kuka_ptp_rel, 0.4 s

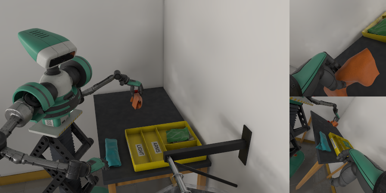R joints 52 85 -68 102 139 -60 -89, 381 -294 145, 3 26 -97, 14 96 26, 68, tips 15 5 125, 21 88 125, 4 89 126, -13 89 122, -27 89 109. L joints -26 16 51 131 36 -68 -1, 309 521 146, 21 11 -97, -88 -42 -23, 37, tips 15 -5 125, 21 -58 128, 4 -55 128, -13 -53 121, -28 -49 110. Torso joints 346. Base. Camera 923 -1144 1069, -29 84 -47, 95 31 -3

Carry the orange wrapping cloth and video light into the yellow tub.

R: GRIP(68.4)
L: PTP_REL {A1 3.97, A2 -2.90, A3 -13.77, A4 4.94, A5 -14.72, A6 0.03, A7 7.07}
L: GRIP(22.1)
L: SET_thumb({thumb_x 1.1, thumb_y -4.8, thumb_z -1.0})
L: SET_index({index_x -0.4, index_y 2.5, index_z -1.1})
L: SET_middle({middle_x 0.2, middle_y 1.8, middle_z -1.7})
L: SET_ring({ring_x 0.0, ring_y 1.5, ring_z 0.7})
